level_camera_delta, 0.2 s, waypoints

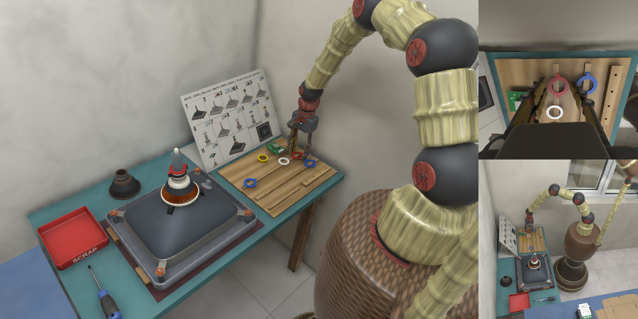R 278 807 1049, 0 100 0, 69 0 -72, 53. Base. Camera 834, 3 63 77, 100 -5 0

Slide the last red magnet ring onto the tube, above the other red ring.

R500500500500500500482 B500500500
